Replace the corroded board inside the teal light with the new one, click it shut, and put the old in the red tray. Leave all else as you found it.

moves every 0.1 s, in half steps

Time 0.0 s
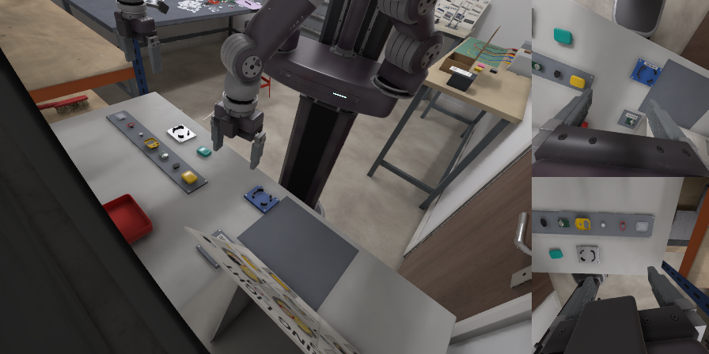C546 R422596438501600500412501548094e471490452 L496606363499600500588500452094e545506390

R503498501 L503498501
L497504508500502500500
L491510519500506500460
L487516528500516500460
L483518530500528500484
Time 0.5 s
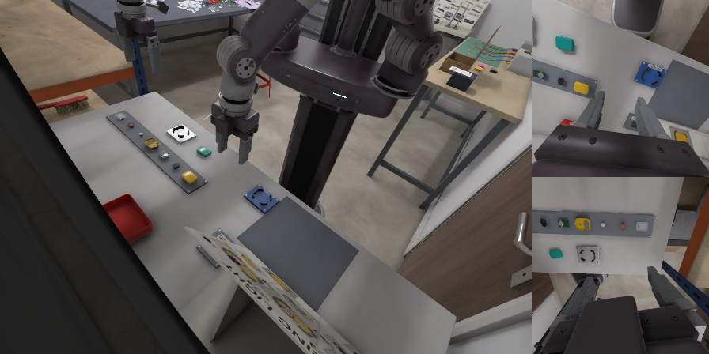C546 R422596438501600500412501548094e471490452 L494609367500600500583500445048e543508392

L483520530500534500500
L483518530501536502500
L484518532501536502500
L484518532500536500500
L484518532500536500500
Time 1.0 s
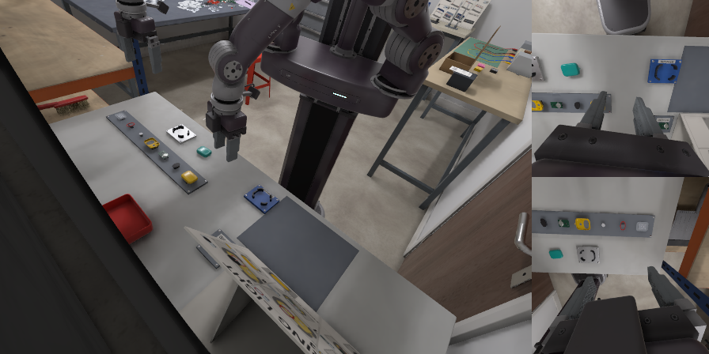C546 R422596438501600500412501548094e471490452 L488615376500600500561500420048e538512395

L483518530501536502500
L483520530501538502500
L483518530500536500500
L481518531500536500500
L481518531500536500500
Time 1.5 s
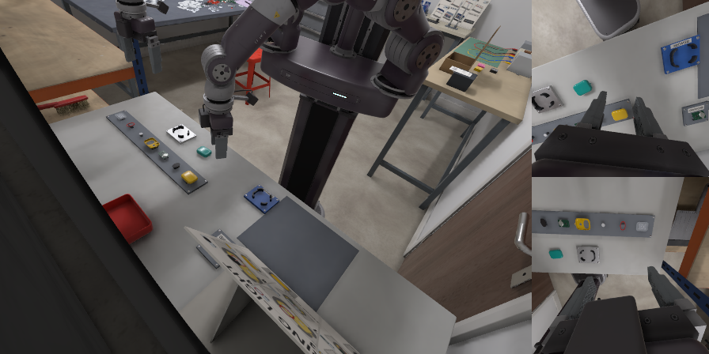C546 R422596438501600500412501548094e471490452 L483620383500600500531500405048e534517399

L484518532501536502500
L484518532501536502500
L483518530500536500500
L483518530500536500500
L483520530501536502500
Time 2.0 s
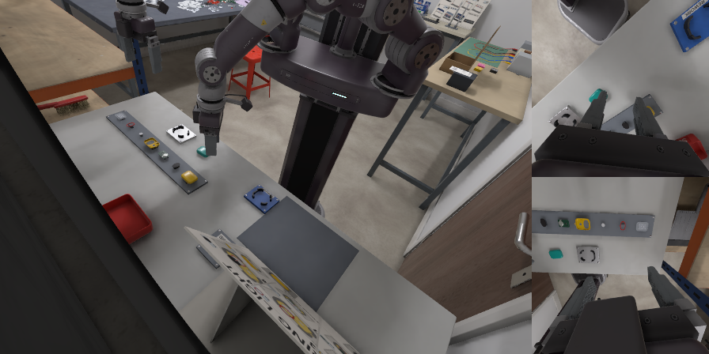C546 R422596438501600500412501548094e471490452 L478626392500600500497500400048e530523404

L484520532501536502500
L483518530501536502500
L483518530500536500500
L483520530500536500500
L485522529501536502500
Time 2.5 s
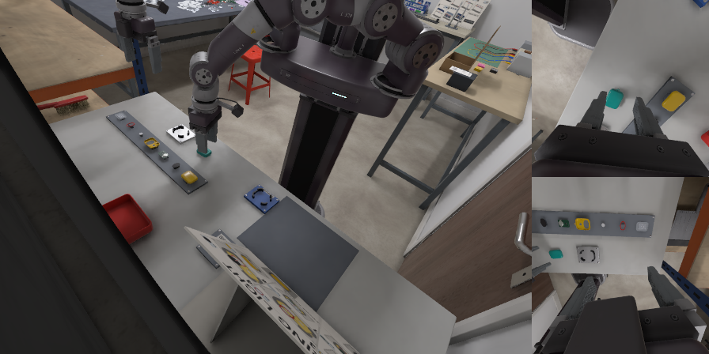C546 R422596438501600500412501548094e471490452 L473632400501600500464500407048e527530408

L487526524501536502500
L491528518500534500500
L494522511498526501500
hold
L503500501501502502500
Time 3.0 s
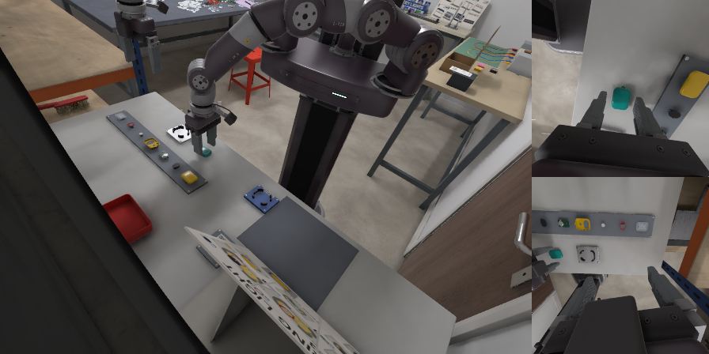C546 R422596438501600500412501548094e471490452 L470637403500600499445500417048e525537411

hold
hold
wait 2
L503496501
L505494502
hold
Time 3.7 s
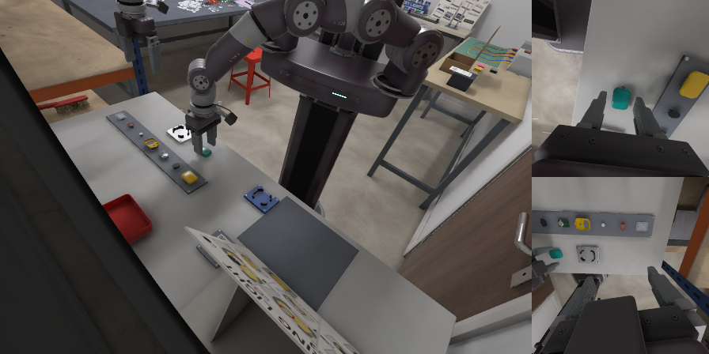C546 R422596438501600500412501548094e471490452 L470636403500600500445500417048e525536411

hold
L503500501
L498506501
L495510503500498500500
L496512502
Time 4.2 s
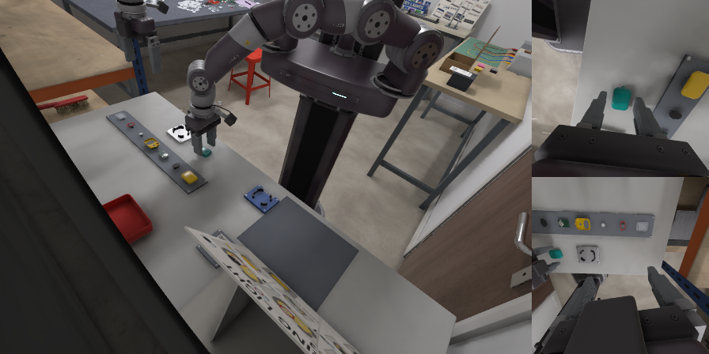C546 R422596438501600500412501548094e471490452 L470638403500600500445500416048e525538411

L501514502
L503514501
L503516501
L503514501
L503512501
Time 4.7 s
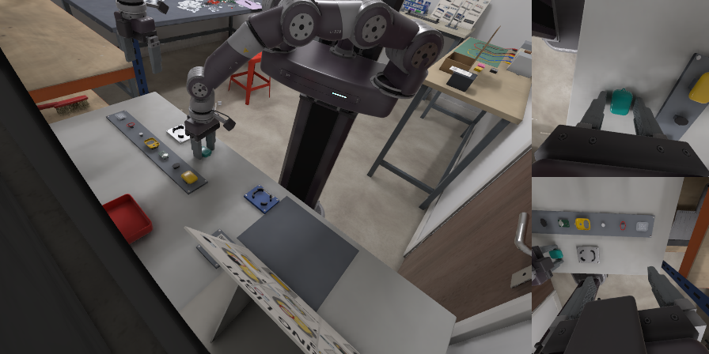C546 R422596438501600500412501548094e471490452 L469642403500600500446500416047e524542411

hold
hold
hold
L503496501502500499492
L503486501
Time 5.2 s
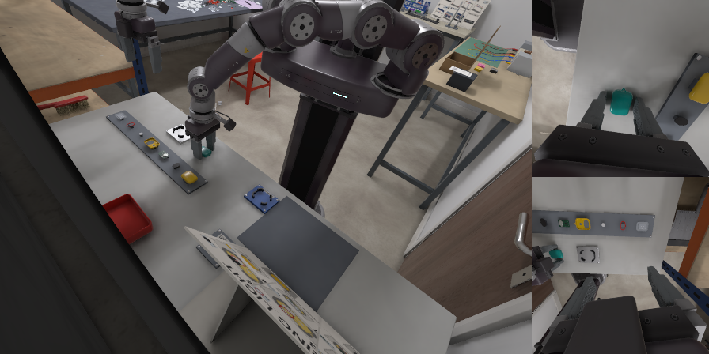C546 R422596438501600500412501548094e471490452 L469642403500600500446500416040e524542411

hold
L504492500
hold
L503496501498500501460
hold
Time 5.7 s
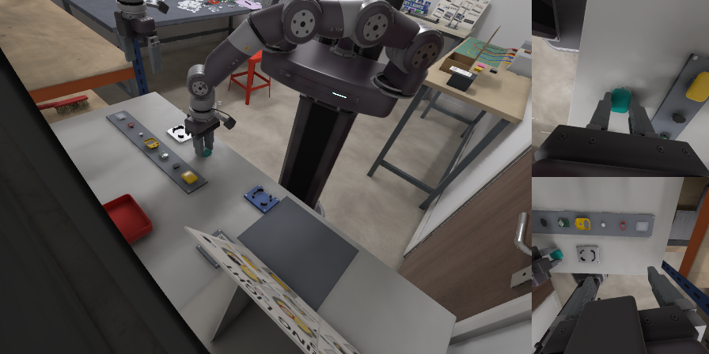C546 R422596438501600500412501548094e471490452 L469640403500600500446500416032e524540411

hold
hold
hold
hold
R518510463495492513466 L503480501
R532524423491484524500 L503460501500502500500
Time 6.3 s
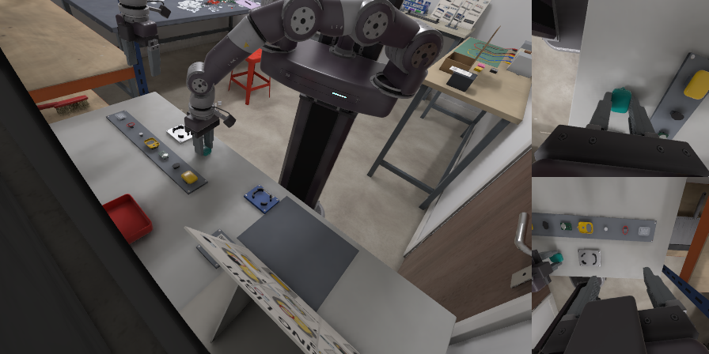C546 R424598433495600498410496544064e472489451 L469638403500600500446499416032e524539411

R545528406488482526500 L505440497500504500500
R547526407485482525500 L511428495502506499500
R553524409482482524500 L525416488502510499500
R556522412482482522500 L543416480499510498500
R556518417482484519500 L560434472499510498500
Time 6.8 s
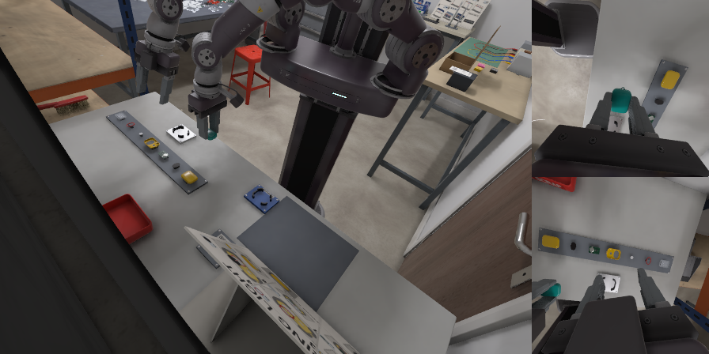C546 R434604411477596485407483532060e480489441 L474620400499600500440500420032e529521410

R556514425483484517500 L571458467499510498500
R560514426483484515500 L579472461501510497500
R569514417478484515500 L588476457501510497500
R577514415477482513500 L594478452499510498500
R583512417475482512500 L598478450500510500500
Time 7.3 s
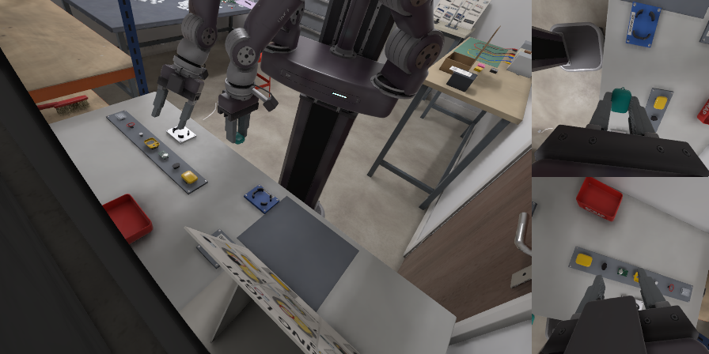C546 R452609389467587463406474522060e487493431 L497612388499600500432500426032e541505404

R583510424474482510500 L595478453500510500500
R588510428475480507500 L595478453499512498500
R590510432474480506500 L597480452499512498500
R591508435473480504500 L594480452499510498500
R596508440474480501500 L594480452499510498500
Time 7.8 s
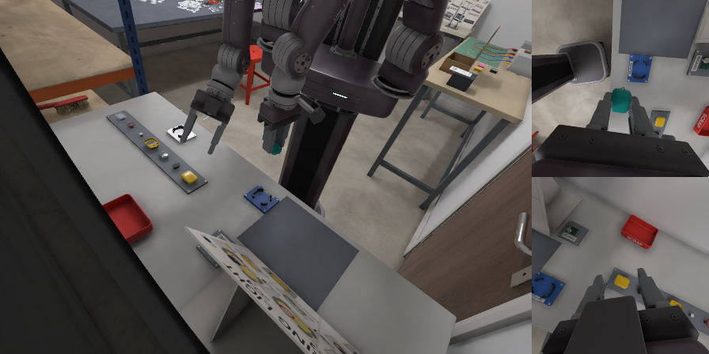C546 R474612370470574439405472512060e497500420 L521606375499600500425499433032e556494397

R599508443474480501500 L596478451499512498500
R601506446473480499500e560548510 L597478452499512498500e531484486
R603504452472478497500 L594480452499510498500
R606502457471478496500 L595480453499510498500
R607502459473478495500 L593478452499510498500
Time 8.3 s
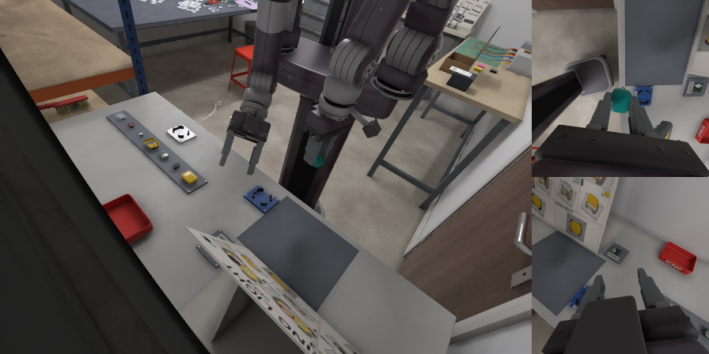C546 R500613357483557420403474502060e511511416 L546601362499600500419499441032e571486391

R608502463474476492500 L594480450499512498500
R611502468474476492500 L594480450499512498500
R612500474475476489500 L593478452499510498500
R614498480474476488500 L590478456499510498500
R615496486474474486500 L581482460499510498500
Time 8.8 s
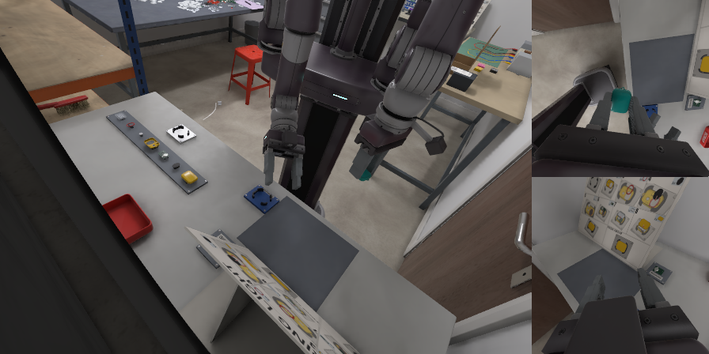C546 R529614349505538408403481487060e524522412 L570596350499600500414499449032e586483388

R615496491475474485500 L568486466499508498500
R613496496476472482500 L546490476499506498500
R609496502478472482500 L520494491
R605496508478472482500
R603494514480472481500 L498500505
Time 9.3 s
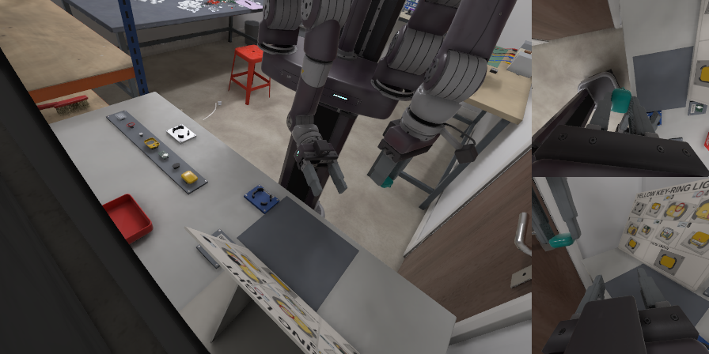C546 R558613348531516406406492468060e537534410 L578594345500600500412500452032e591482386

R601494517481472478500 L497506508
R596494521483472477500 L494510511
R573494519485478483500 L492514515
R535496513 L490520520
R508498507 L487528528
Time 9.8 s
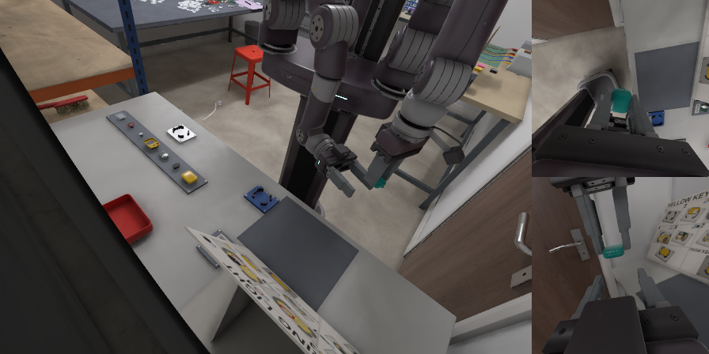C546 R575612351547500412412500453060e544543411 L577599349500600500412500452032e589483385

R500498504500498500500 L482534533
L485530529
hold
L498502505
hold
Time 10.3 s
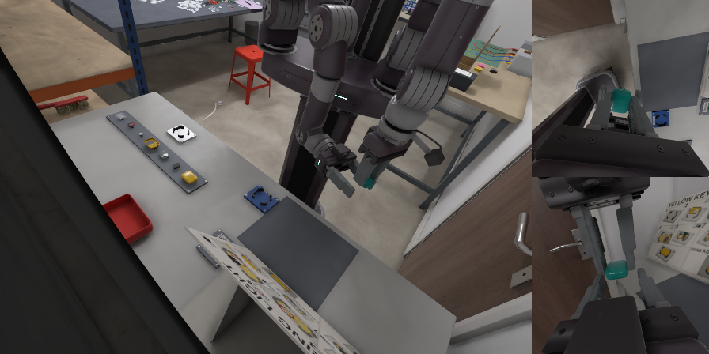C546 R575612352548500412412500452060e544543411 L574604353500600500412500452032e587485384

hold
hold
hold
R497496504 L497498504
L495498504
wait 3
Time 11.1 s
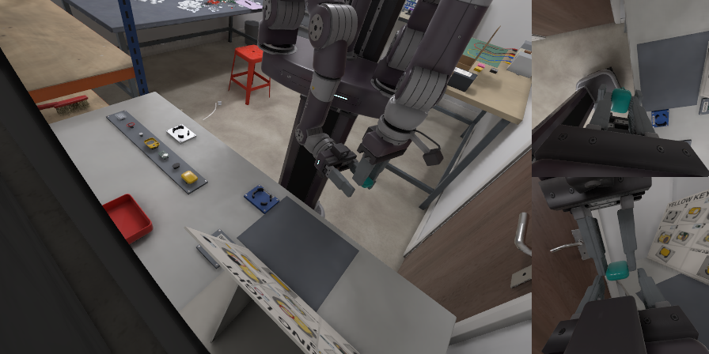C546 R575612352548500412412500452060e544543411 L574604353500600500412500452032e586486384

B504500495
B514500481
L498498501 B526499463
B535498450
B536498449
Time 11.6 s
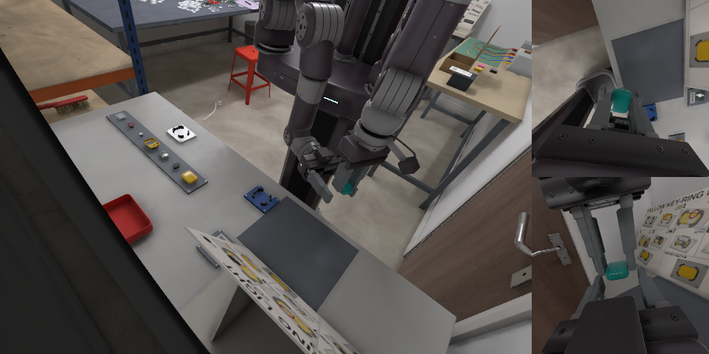C546 R557612342537500407407500463060e534543406 L556604343500600500407499463032e574485374

R495500498 B530499459
B517500476
hold
hold
hold
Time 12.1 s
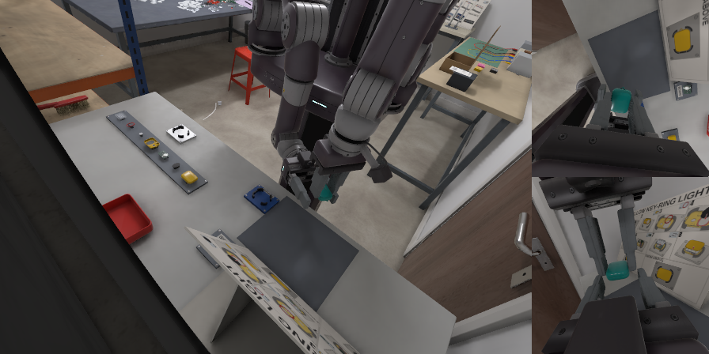C546 R548611338532500405405499468060e527543402 L547604340499600500405499468032e564485368

hold
hold
hold
hold
hold
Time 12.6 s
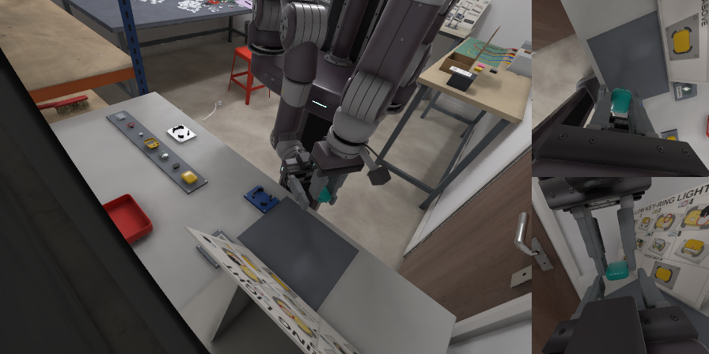C546 R547612337532500405405500468060e526543401 L546604339500600500405500468032e564485367

hold
hold
L499502498
R499498503500500500478 L502504495
L503508496
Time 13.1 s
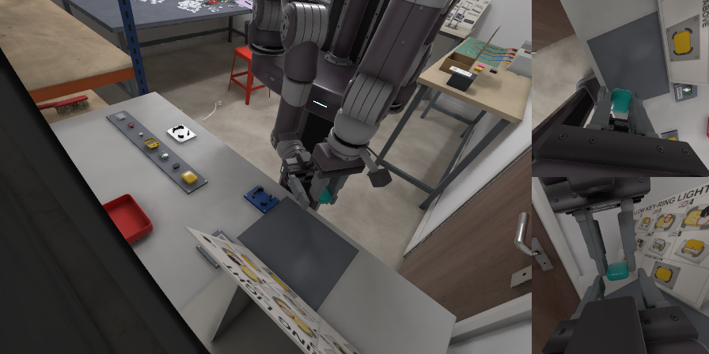C546 R547612337532500405405500468045e527543401 L546605338500600500405500468032e564486366

L501510502
L499512503
L499512503
hold
hold
hold
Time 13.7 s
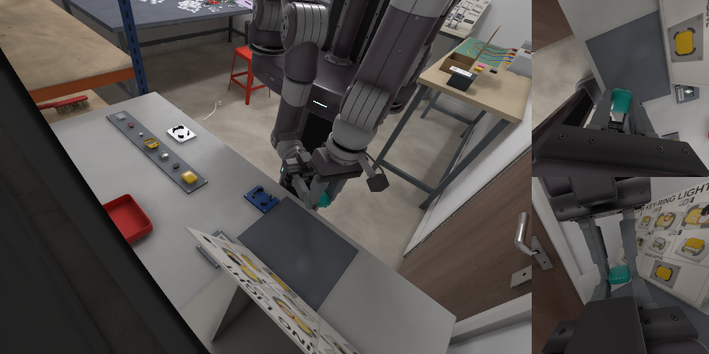C546 R547612338532501405405500468038e527543401 L546607338500600500405500468032e563488365

L502498504
L501494502
R499496503 L501494502
hold
hold
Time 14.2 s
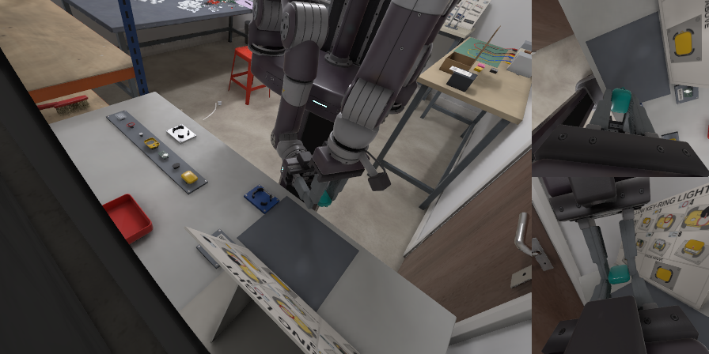C546 R547612337532500405405500468038e527543401 L546607338500600500405500468032e563487365

R500500504500500500462
hold
hold
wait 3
L499492503
L499488503
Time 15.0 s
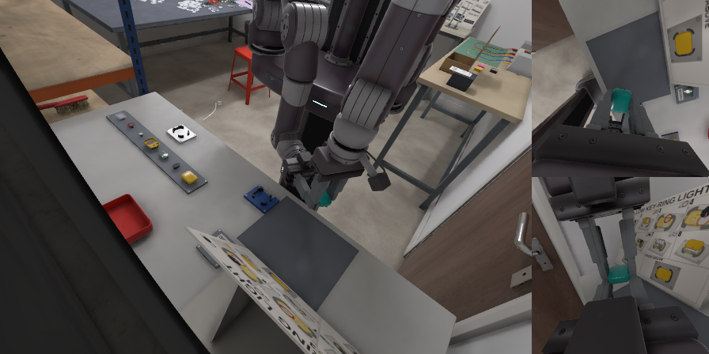C546 R547611337532500405405500468032e527543401 L546606338500600500405500468032e563487365

L500484504
L500480504
L500476504
L499480503
L499482503
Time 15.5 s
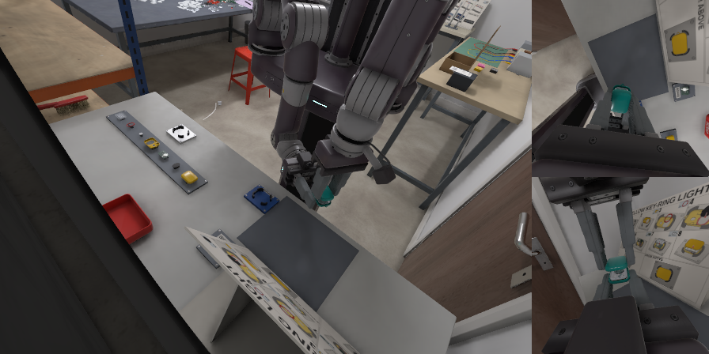C546 R547612338532501405405500468032e527543401 L546602338500600500405500468032e565485368

L499482503
hold
L499494503
hold
hold
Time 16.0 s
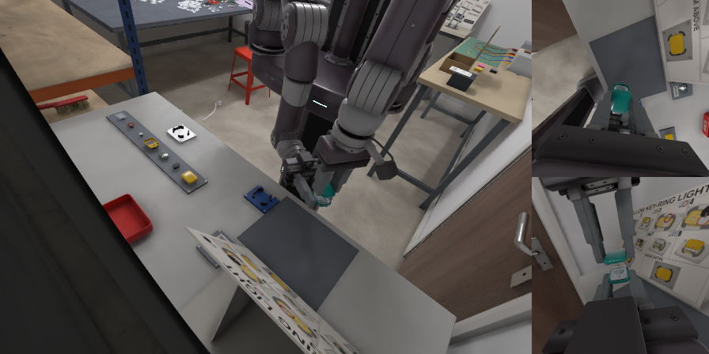C546 R547612338532501405405500468032e527543401 L546600338500600500405500468032e566483369

L507500486
L514502469
L519504451
L524512438
L526534433
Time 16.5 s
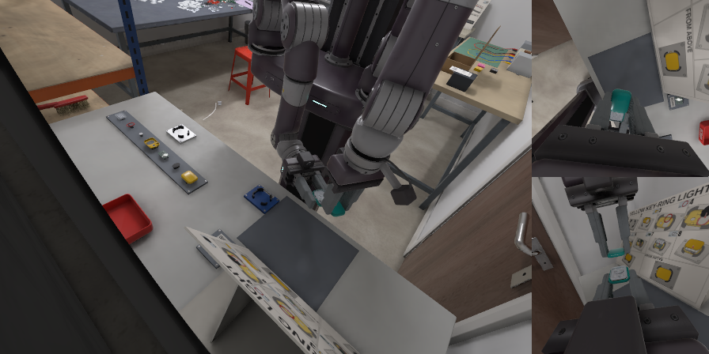C546 R547612338532501405405500468032e527543401 L551602326499600501405500468032e567486363

L524560438
L517582457
L511596475
L506602489
L504598494
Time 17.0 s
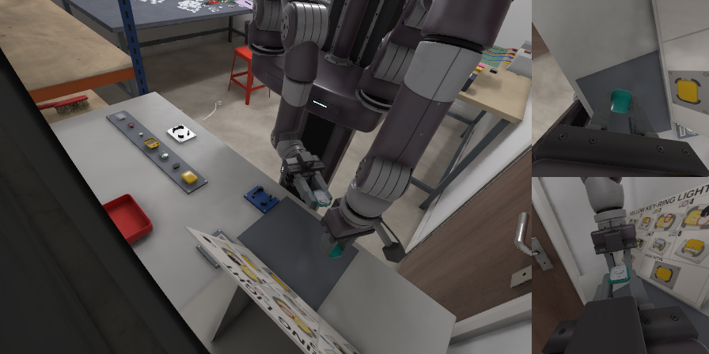C546 R547612338532501405405500468032e527543401 L555626316500600501405500468032e565504345

L503586496
L502570499
L501552502
L502536504498500501512
L499518503
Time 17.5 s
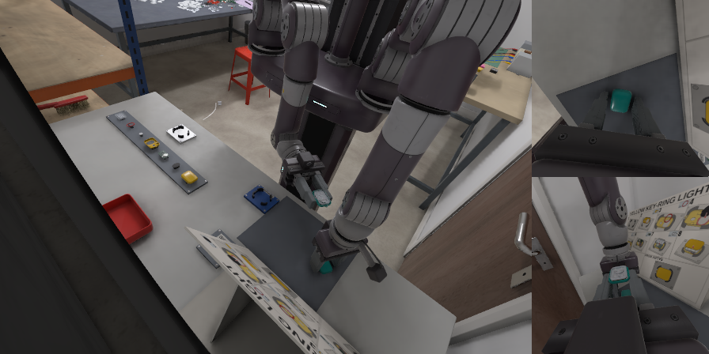C546 R547612338532501405405500468032e527543402 L555642315500600500405500468044e563518337

L499504503
hold
hold
L499486503
L499468503500500500496
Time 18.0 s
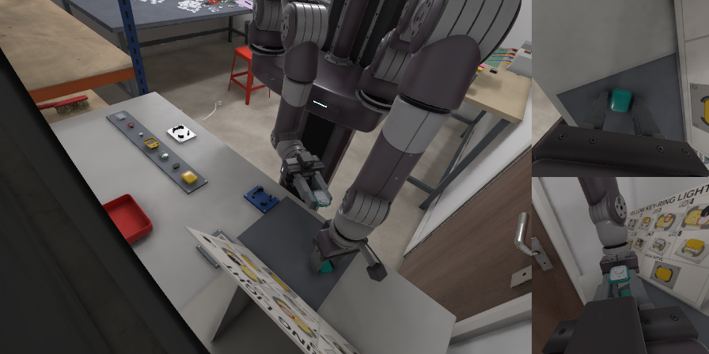C546 R547612337532501405405500468032e527543401 L555640315500600500405499468044e563518338

L498446505
L498430510
L498416510
L497404512
L494400516
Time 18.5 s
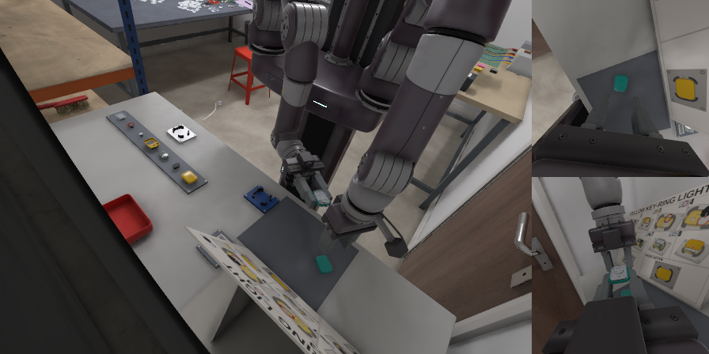C546 R547612338532500405405500468032e527543401 L554619317499600499405499468040e566502347

L490402522502500499500
L486414540
L479432558
L473460570
L472484573
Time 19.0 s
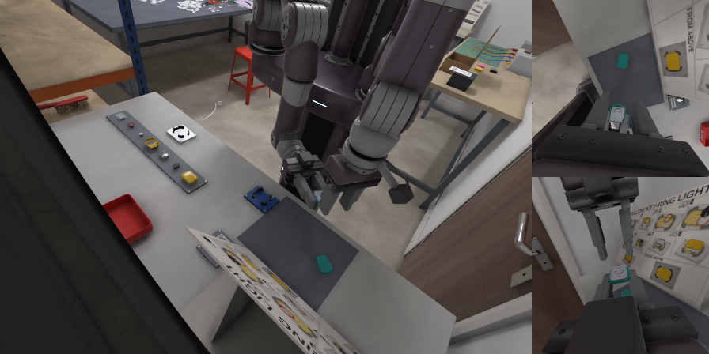C546 R547612338532500405405500468032e527543401 L549602330500600499405499468040e567487363

L478498561
L484502545
L490502527
hold
hold
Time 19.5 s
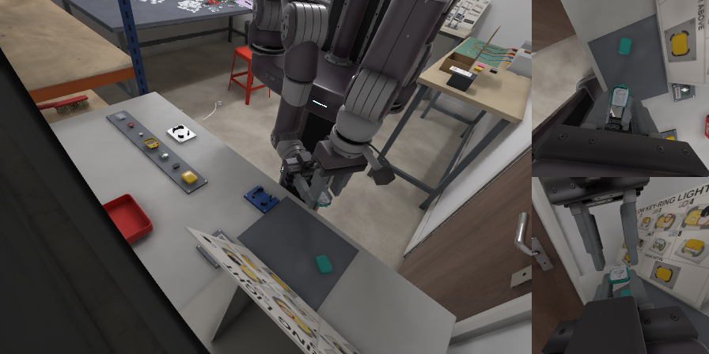C546 R547612338532501405405500468032e527543401 L546603338500600500405500468040e565485368

L500498504
L500498504500500500494
L500506504
L500516504502500499500
L498516505
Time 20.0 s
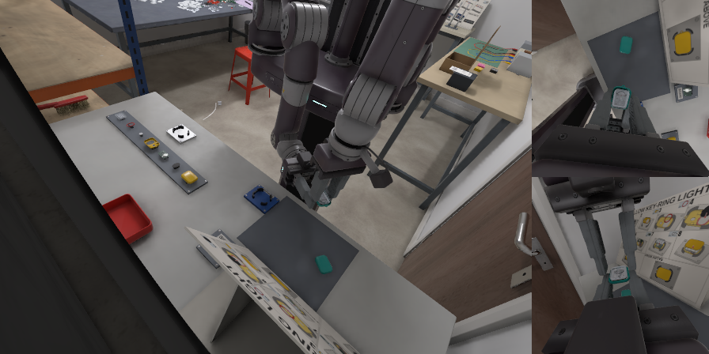C546 R547612338532501405405500468032e527543401 L546605338500600501405500468034e564486366

L499510503
hold
hold
L500498504500500500491
hold
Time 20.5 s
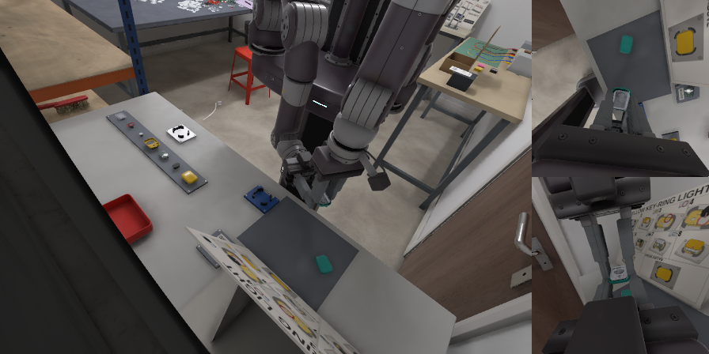C546 R547612338532501405405500468032e527543401 L546606338500600501405500468026e563487365

hold
L499498503498500501497
hold
hold
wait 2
L499484498
